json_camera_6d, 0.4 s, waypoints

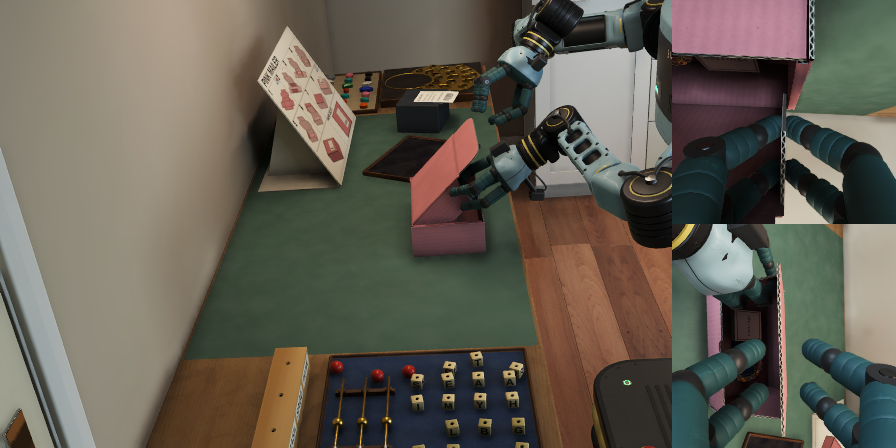R 287 -210 1637, -58 81 7, -80 -56 -22, 25, tips 19 -20 131, 19 20 131, -19 20 131, -19 -20 131. L 231 -51 1600, -79 51 34, -5 50 -87, 0, tips 18 6 130, 19 -6 131, -19 -7 131, -19 6 130. Base. Camera 1640, -11 -88 -46
{"right": {"position": [0.287, -0.210, 1.637], "rotation": [0.137, 0.182, -0.974, -0.803, -0.555, -0.217], "gripper": 0.025, "thumb": [0.019, -0.020, 0.131], "index": [0.019, 0.020, 0.131], "middle": [-0.019, 0.020, 0.131], "ring": [-0.019, -0.020, 0.131]}, "left": {"position": [0.231, -0.051, 1.600], "rotation": [0.611, 0.701, 0.368, -0.050, 0.499, -0.865], "gripper": 0.000, "thumb": [0.018, 0.006, 0.130], "index": [0.019, -0.006, 0.131], "middle": [-0.019, -0.007, 0.131], "ring": [-0.019, 0.006, 0.130]}, "base": [0.000, 0.000, 0.000]}

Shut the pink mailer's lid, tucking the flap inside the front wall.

{"right": {"position": [0.260, -0.171, 1.649], "rotation": [0.175, 0.181, -0.968, -0.788, -0.564, -0.249], "gripper": 0.017, "thumb": [0.019, -0.016, 0.131], "index": [0.019, 0.016, 0.131], "middle": [-0.019, 0.015, 0.131], "ring": [-0.019, -0.015, 0.131]}, "left": {"position": [0.230, -0.051, 1.601], "rotation": [0.610, 0.701, 0.370, -0.050, 0.500, -0.865], "gripper": 0.000, "thumb": [0.018, -0.022, 0.113], "index": [0.019, 0.033, 0.099], "middle": [-0.019, 0.031, 0.101], "ring": [-0.019, -0.028, 0.103]}, "base": [0.000, 0.000, 0.000]}
